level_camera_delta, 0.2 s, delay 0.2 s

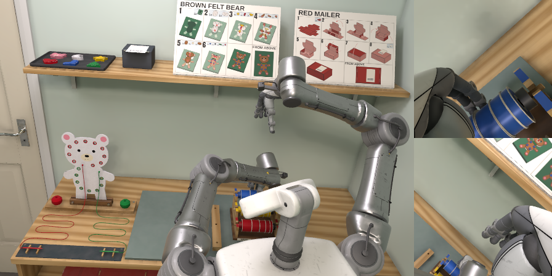R 228 476 1076, 0 100 0, -18 0 98, 104, tips 9 -10 133, 25 112 135, 6 113 135, -11 113 131. L 283 930 1275, -11 98 -15, 3 -15 -99, 51, tips 13 -17 134, 26 -83 135, 7 -85 136, -11 -46 60. Base. Camera 1058, 3 46 89, 100 -7 0

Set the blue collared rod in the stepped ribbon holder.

R500500500500500500500t500500500m500500500 L500499500500500500510t499505500i499493500m500495500r500503507 B500500500
